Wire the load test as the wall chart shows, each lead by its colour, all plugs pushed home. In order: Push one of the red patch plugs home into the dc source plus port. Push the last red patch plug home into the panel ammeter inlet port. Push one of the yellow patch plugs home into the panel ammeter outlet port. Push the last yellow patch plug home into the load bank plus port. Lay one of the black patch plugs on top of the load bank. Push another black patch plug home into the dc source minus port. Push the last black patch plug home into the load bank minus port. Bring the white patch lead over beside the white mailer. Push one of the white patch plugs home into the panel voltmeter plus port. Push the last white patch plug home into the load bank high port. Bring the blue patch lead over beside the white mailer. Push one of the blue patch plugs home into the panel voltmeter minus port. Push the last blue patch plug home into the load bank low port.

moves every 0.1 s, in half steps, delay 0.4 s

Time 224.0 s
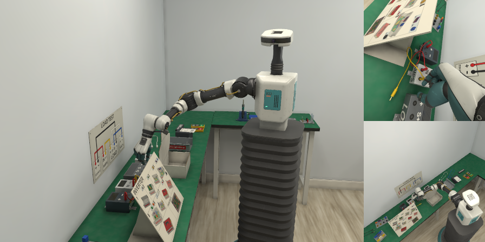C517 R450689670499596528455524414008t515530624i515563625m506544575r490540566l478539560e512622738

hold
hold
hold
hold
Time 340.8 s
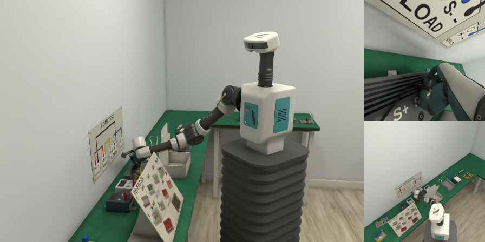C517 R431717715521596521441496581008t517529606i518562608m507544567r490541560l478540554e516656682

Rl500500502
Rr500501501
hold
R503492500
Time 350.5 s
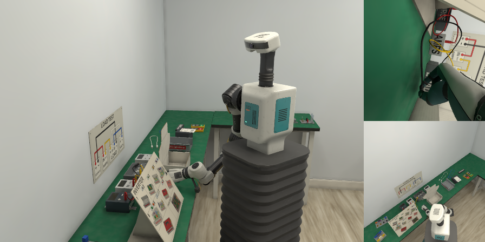C517 R480727682463555575409495459001t514535624i516557626m506545563r490542557l478541551e581667692

R500444497
R498418493494504498500
R492402491488508496500
R484392488482514494500t501510497i502490497
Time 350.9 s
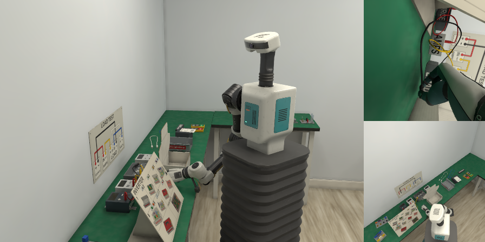C517 R480726682463554575409495459001t514535624i516557626m507545563r490542557l478542551e581667692

R473392486476518492500t501512496i502489496
R458398485474522488500t500514496i502487496r499501499
R443406486474522485500t501515495i502485495
R426420488476522482500t502516495i503483494
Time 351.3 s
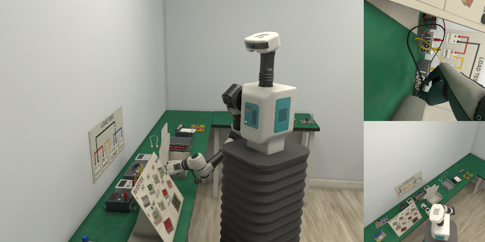C517 R479712681466558574408495461001t515535624i516557626m507545563r490542557l478542551e581663698

R413430489479520479500t502517494i503481493
R406444481475514476500
R409454470470506474500
R417470457464498475500
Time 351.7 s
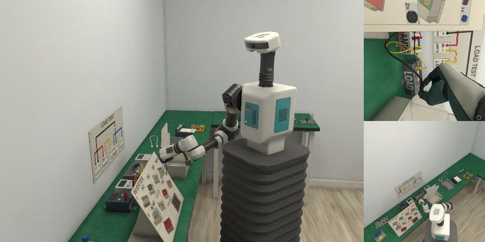C517 R472692679481573565403497475000t514536624i516557626m507545563r490543556l478542551e564658707

R423484446458492475500
R434500439456488479500
R440508436455484480500t504518494
R447514434455482483500
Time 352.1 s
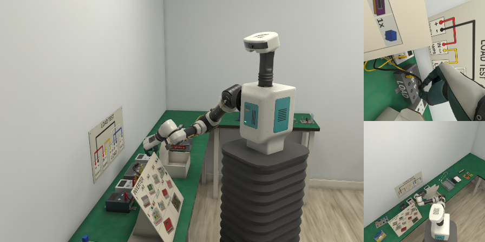C517 R457682676498584555402508484000t513536624i516556626m507545563r489543556l478542551e535647710

R450518434454482485500
R456522433454484487500
R460526434454484487500
R463532434454482487500
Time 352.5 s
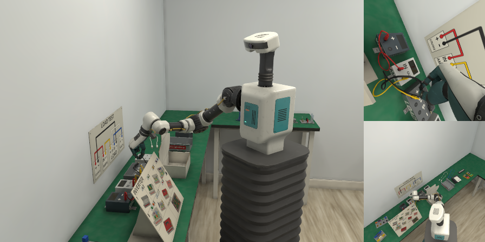C517 R441681663512596526406519472000t513536624i516556626m507545563r489543556l478542551e523647702

R468536437455482490500
R474544442453484492500
R481550453456486491500
R491554465462488494500
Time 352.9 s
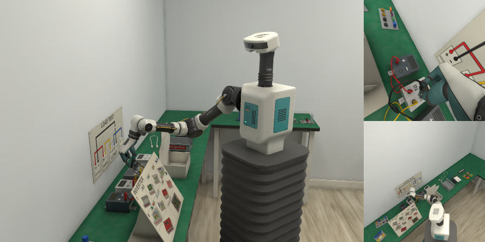C517 R431686649522597496413518455000t513536624i516556626m507545563r489543556l478542551e515650691

R500548477470492497500
R506530489481496498500
hold
Rt505515495i503485494
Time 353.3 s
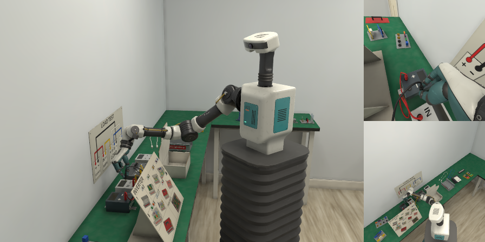C517 R426693637530591472419509442000t513536624i516556626m507545563r489543556l478542551e508650679

Rt504510497i502490496
R503496500t504508497i502492497
hold
Ri501491497
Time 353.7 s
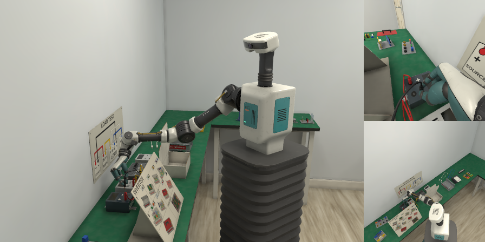C517 R425702632535583457423500437000t513536624i516556626m507545563r489543556l478542551e505649674

Rt502509498
hold
R508494499
hold
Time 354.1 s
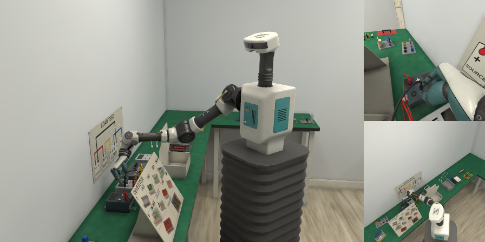C517 R425702633535583457422500437001t515535624i517557626m507545563r489543556l478542551e505649674

hold
R504496501
hold
hold
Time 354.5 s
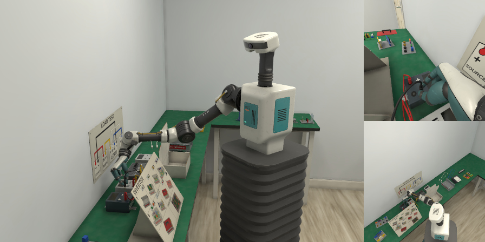C517 R425702632535583457422500437001t515535624i516557626m507545563r489543556l478542551e505649674

R509500492
R515504484
R519508479
R517508478498500499500
R515512481
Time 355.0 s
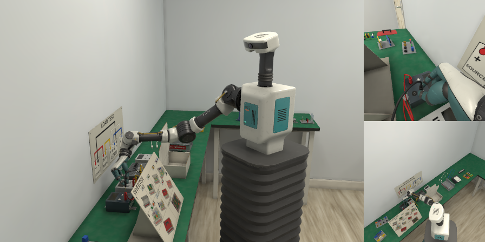C517 R426702633535583457422500437001t515535624i516557626m507545563r489543556l478542551e506649675

R510512487
R506508495
hold
hold
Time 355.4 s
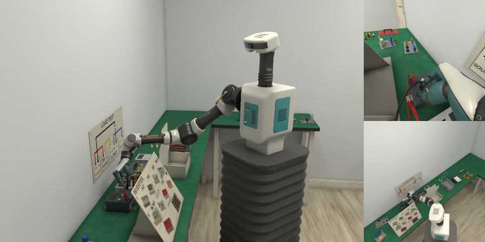C517 R429704629535583457422500437001t515535624i516557626m507545563r489543556l478542551e508652675

R504496498
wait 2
R506498499t501510497
R506500499
R503500500
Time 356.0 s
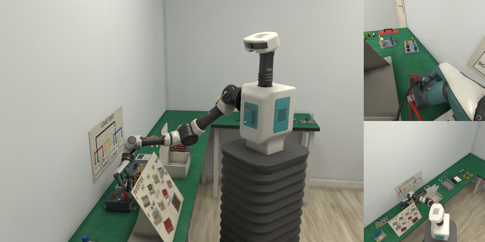C517 R429706628535583457422500437001t515535624i516557626m507545563r489543556l478542551e509653674

R503500500
R503502500
R503502500
R503500500
R503500500
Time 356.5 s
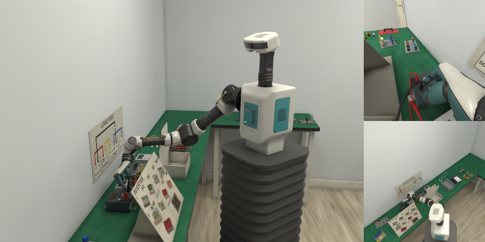C517 R430707628535583457422500437001t514535624i516557626m507545563r489543556l478542551e509653673

R504502498
R504502498
R503502500
R503496500t502511496i502489496
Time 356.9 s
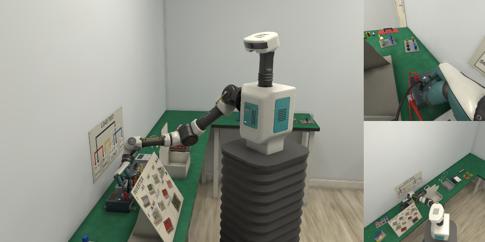C517 R430708628535583457422500437001t514535624i516557626m507545563r489543556l478542551e509653673

Rt502512496i502488496
hold
hold
hold
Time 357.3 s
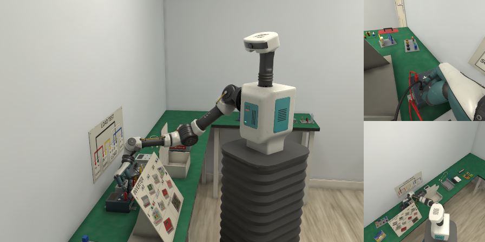C517 R430708628535583457422500437001t514535624i516557626m507545563r489543556l478542551e508653672

hold
R503498500t502509497i501491497
R503500500
R504502498
R504504498t501510497i501490497
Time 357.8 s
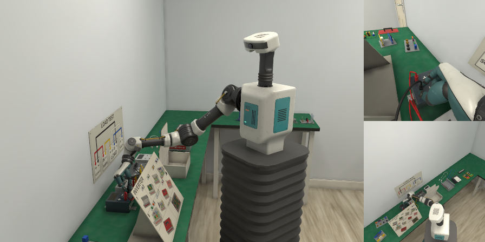C517 R430708628535583457422500437000t514536624i517557626m507545563r489543556l478542551e508653673

R503506500t501512496i501488496
R503506500t502514495i502486495
Rt501516494i502484494
R506504499t502517494i503482493
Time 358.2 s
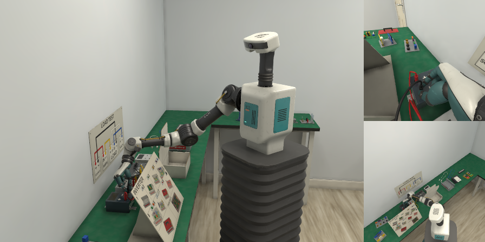C517 R430709627535583457422500437001t515535624i517557626m507545563r489543556l478542551e508653672

Rt502519493i503481492
hold
hold
R504506501500500500500
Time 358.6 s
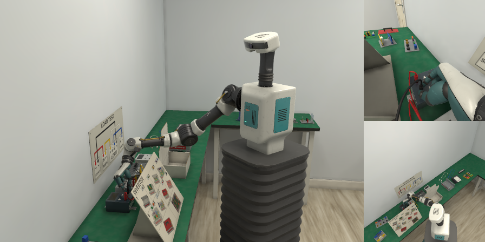C517 R429709627535583456422500437000t515536624i516557626m507545563r489543556l478542551e508653672

R504508501499500502500
R506508499498500503500
R506506499499500504500
hold
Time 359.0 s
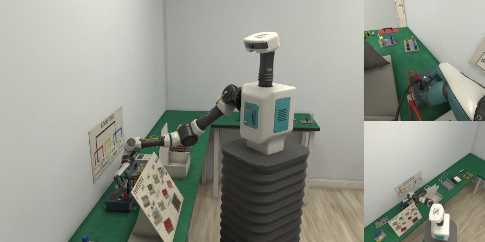C517 R429709627535583456422500437000t515536624i516556626m507545563r489543556l478542551e508653672

hold
R506504499500500500500
Rt501518493
hold
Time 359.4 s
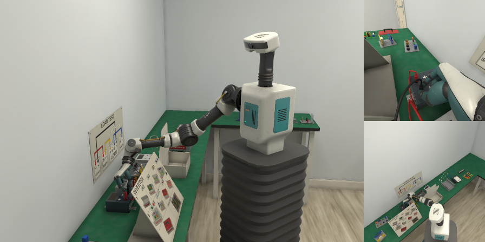C517 R429710627534583455422498437000t515536624i516556626m507545563r489543556l478542551e508653672

hold
R503506500500500500500
R503508500499500502500
R506508499
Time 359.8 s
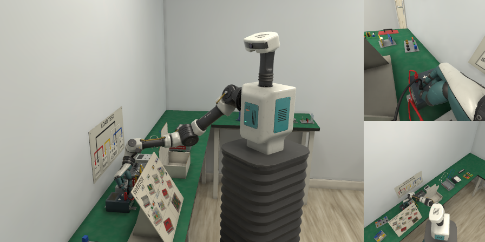C517 R429710627533583455422497437000t515536624i516556626m507545563r489543556l478542551e509653672

R506510499499500502500
hold
hold
hold
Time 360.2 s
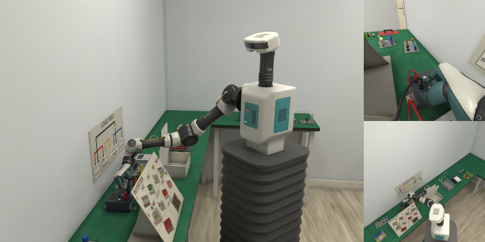C517 R429710627532583454422495437000t515536624i516557626m507545563r489543556l478542551e508653672

R504502498
R503496500t500513496i503485495
R503494500t500505499i501495499
Rt500499500i499501500
Rt501497500i499503500
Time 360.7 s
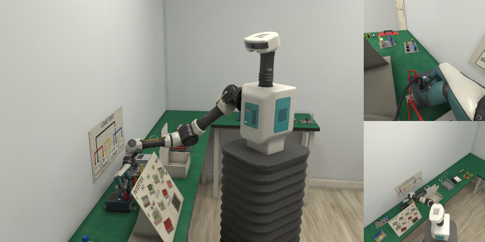C517 R429711627532583453422494437000t515537623i516557626m507545563r489543556l478542551e509653672

Rt500495499i499505499
Rt500494500i499507499m500498503r500498503l501498502
R504496498t500496500i499504499m500499503r500499503l501497503
Rt500499501m500499507r500498506l500498505
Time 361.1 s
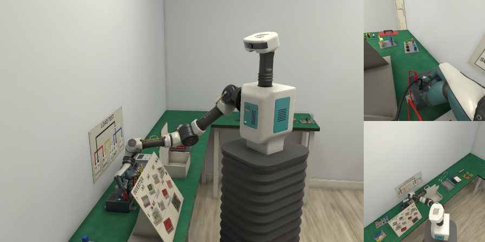C517 R429710628532583454422495437002t515535624i516558626m507545563r489543556l478542551e509653673

Rm500500505r500500504
Rr500500503l500500502
Rm500500502r500500502l501500502
Rm500500502r500500502
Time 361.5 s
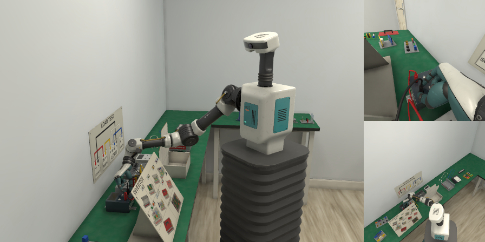C517 R429710627532583454422495437009t515529624i515564625m507544566r490542559l479539554e509653673

Rm500500502r500500502l501500502
Rm500500502r500500502
R495494509m499500502l500500502
R482492524m499500502r500499501l500500501
R478478529502498501500
R485458519502494501500
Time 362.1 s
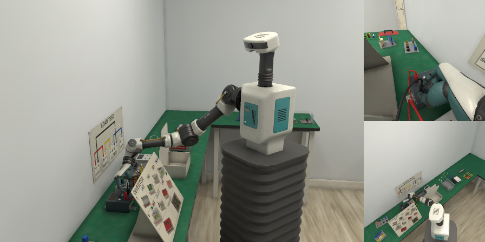C517 R429710627532583454422495437009t515530624i515564625m507543572r490541564l479539558e509653673

R497448508503488502500
R504454498504484501500
R510466493504480501500
R514476488504478501500
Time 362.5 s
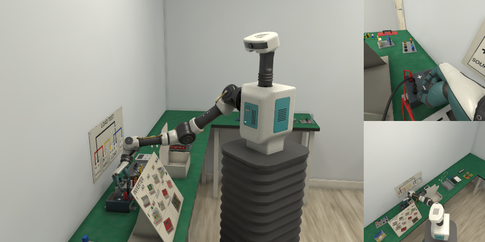C517 R426709631532583454423495437009t515530624i515564625m506543574r490540566l478539560e505650672

R519486485504478501500
R523492483504478501500
R529498482504480501500
R532502482504480501500
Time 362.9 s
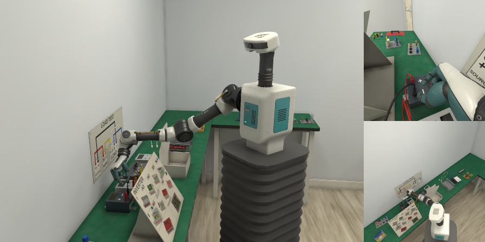C517 R426700632537584461431496427009t515530624i515564625m506543574r490540566l478539560e503647672

R537510481504478501500
R539518479503478502500
R536526480503484502500
R525530487502492501500
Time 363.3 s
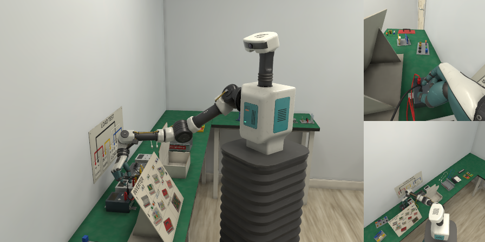C517 R431700629541586469443498418009t515530624i515564625m506543574r490540566l478539560e501646669

R515526494
Rm500501502
R503504500501500498500
hold
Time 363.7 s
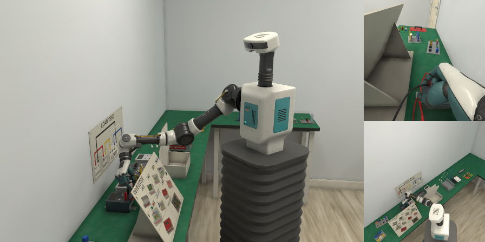C517 R437705625544587477454499411009t515530624i515564625m506543573r490540566l478539560e503649666

hold
R503502500
R503506500m500501503
R503510500
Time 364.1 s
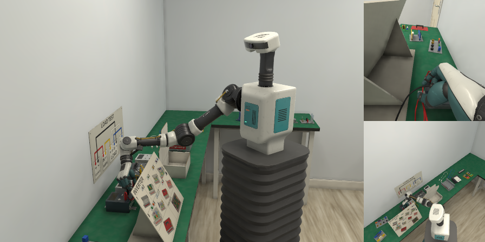C517 R438707625544587477455500411009t515530624i515564625m506543573r490540566l478539560e504650665

R502510501
R503512502m500500502r500500501
R503516502
R504518501
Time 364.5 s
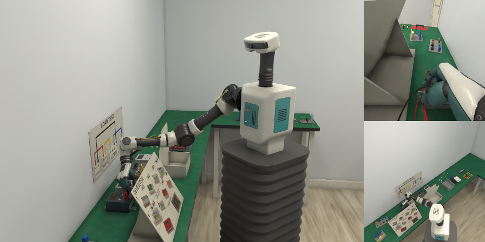C517 R438708625544587478455500411009t515530624i515564625m506544574r490540566l478539560e503650664

R504520501
R506522502
R508524503
R509524502r501500502
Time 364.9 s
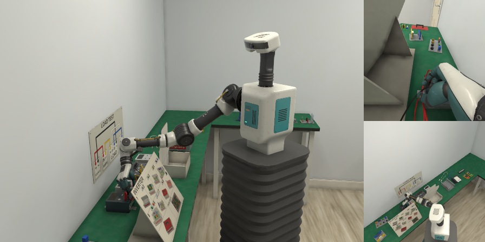C517 R438709625543587477455499411009t515530624i515564625m506544575r490540565l478539560e503649663

R507522500
R506524502
R508528503r500500503
R508532503
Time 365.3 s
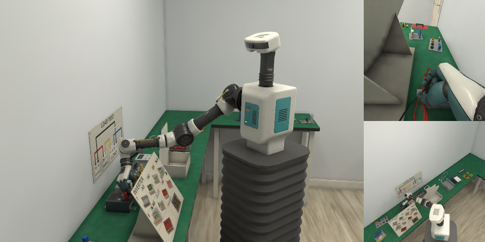C517 R438711625543587477455499411009t515530624i515564625m506543574r490540565l478539560e502648662

R509534505r499501504
R497500498500500500500r499501505
Rm499501505
hold
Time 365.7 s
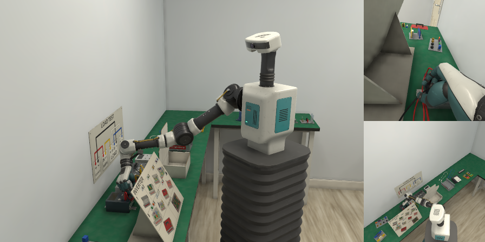C517 R437712624541588477455498411008t515530624i515564625m507543573r491540564l479539560e501647660

Rr500501503
Rm499502503
hold
R497502500
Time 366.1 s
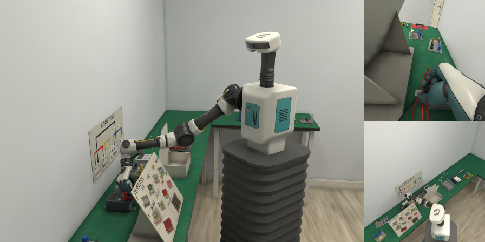C517 R437712624539589477456497410008t515530624i515564625m506542574r490540566l479539560e502649661

R491478505m500503502
R479448514
R461424538501506498500r500501500
R450416562504514501500r500500499
R448430574511530506500m500500499r500500498
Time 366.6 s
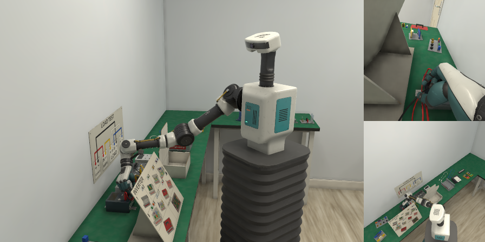C517 R437712624540589477456497410008t515530624i515564625m506543575r490540568l479539560e502649661

R449446572520542510500m500499499
R465464574533544510500m500499499
R479476580542540507500m500499499r500499499
R493490585548536504500m500499499
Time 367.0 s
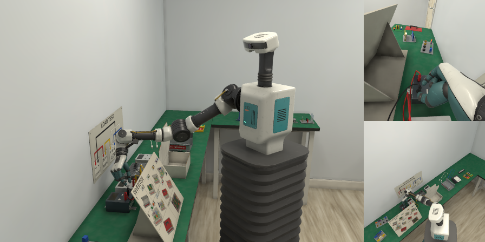C517 R428698633538589477449499414010t515530624i515564625m506545577r490541568l479539560e499644666

R503498588550532503500m500499499
R509504593554528501500
R511506597554528501500
R513506601554528501500
